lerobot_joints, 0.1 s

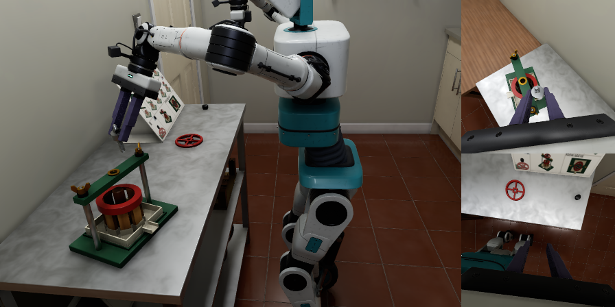R joints 123 64 -80 123 126 -113 68, 295 -265 303, 0 0 -100, 0 -100 0, 44. L joints 134 52 -124 104 85 -86 107, 531 373 256, 37 35 -86, 85 -51 16, 31. Torso joints 383. Base. Camera 75 1197 641, 17 -87 -46, -98 -16 -7
{"right_j1.pos": 122.7, "right_j2.pos": 64.0, "right_j3.pos": -80.3, "right_j4.pos": 123.1, "right_j5.pos": 125.7, "right_j6.pos": -112.9, "right_j7.pos": 67.8, "right_grip.pos": 34, "left_j1.pos": 134.3, "left_j2.pos": 51.7, "left_j3.pos": -123.8, "left_j4.pos": 103.6, "left_j5.pos": 85.0, "left_j6.pos": -86.3, "left_j7.pos": 106.6, "left_grip.pos": 24, "t1.pos": 383.3, "forward.pos": 0.0, "left.pos": 0.0, "turn_left.pos": 0.0}

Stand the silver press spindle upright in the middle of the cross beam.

{"right_j1.pos": 122.7, "right_j2.pos": 64.0, "right_j3.pos": -80.3, "right_j4.pos": 123.2, "right_j5.pos": 125.7, "right_j6.pos": -112.9, "right_j7.pos": 67.8, "right_grip.pos": 34, "left_j1.pos": 135.0, "left_j2.pos": 53.3, "left_j3.pos": -125.2, "left_j4.pos": 103.5, "left_j5.pos": 79.2, "left_j6.pos": -90.8, "left_j7.pos": 101.9, "left_grip.pos": 16, "t1.pos": 383.6, "forward.pos": 0.0, "left.pos": 0.0, "turn_left.pos": 0.0}
